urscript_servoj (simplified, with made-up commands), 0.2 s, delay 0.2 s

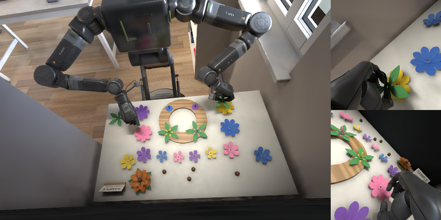R joints 70 43 -102 125 -158 64 -100, 383 -82 71, 2 5 -100, 94 34 3, 15, tips 17 26 106, 18 68 108, 6 43 74, -10 40 66, -21 39 60. L joints 55 71 -85 126 41 -104 143, 310 395 70, 0 0 -100, -9 -100 0, 6, tips 18 -31 106, 18 -61 108, 6 -43 69, -10 -41 62, -22 -40 56. Torso joints 313. Base. Camera 786 153 868, -49 -8 -87, 4 99 -12
right: servoj([1.2217, 0.7587, -1.7865, 2.1783, -2.7523, 1.1116, -1.7403])
right: rq_move(214)
right: set_thumb([0.017, 0.026, 0.106])
right: set_index([0.018, 0.068, 0.108])
right: set_middle([0.006, 0.043, 0.074])
right: set_ring([-0.010, 0.040, 0.066])
right: set_little([-0.021, 0.039, 0.060])
left: servoj([0.9576, 1.2408, -1.4749, 2.1987, 0.7103, -1.8130, 2.5043])
left: rq_move(239)
left: set_thumb([0.018, -0.031, 0.106])
left: set_index([0.018, -0.061, 0.108])
left: set_middle([0.006, -0.043, 0.069])
left: set_ring([-0.010, -0.041, 0.062])
left: set_little([-0.022, -0.040, 0.056])
set_torso([0.313])
set_base([0.000, 0.000, 0.0000])

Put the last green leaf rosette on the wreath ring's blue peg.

right: servoj([1.2695, 1.1117, -1.8952, 2.2823, -2.7245, 0.8066, -2.0251])
right: set_middle([0.006, 0.043, 0.073])
right: set_little([-0.021, 0.039, 0.059])
left: servoj([0.9725, 1.0788, -1.5670, 2.3397, 0.5633, -1.8935, 2.4315])
left: rq_move(246)
left: set_thumb([0.017, -0.032, 0.105])
left: set_index([0.018, -0.058, 0.107])
left: set_ring([-0.010, -0.041, 0.061])
left: set_little([-0.021, -0.040, 0.056])
set_torso([0.311])
